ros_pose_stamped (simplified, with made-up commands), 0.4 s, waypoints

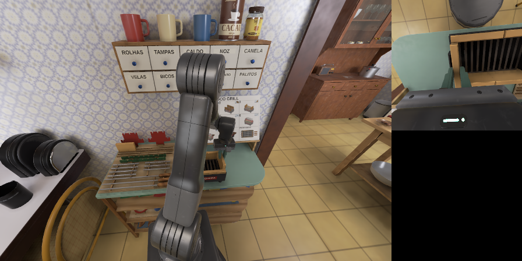R 395 -292 152, 0 0 -100, 15 99 0, 16. Base. Camera -84 -22 749, 77 -18 -61, -23 -97 0
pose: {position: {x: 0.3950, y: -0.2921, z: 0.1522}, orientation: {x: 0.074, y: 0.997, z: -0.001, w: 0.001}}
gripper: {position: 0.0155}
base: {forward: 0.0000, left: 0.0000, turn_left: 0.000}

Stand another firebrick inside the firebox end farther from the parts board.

pose: {position: {x: 0.3949, y: -0.2925, z: 0.1196}, orientation: {x: 0.074, y: 0.997, z: -0.001, w: 0.001}}
gripper: {position: 0.0005}
base: {forward: 0.0001, left: 0.0002, turn_left: 0.000}
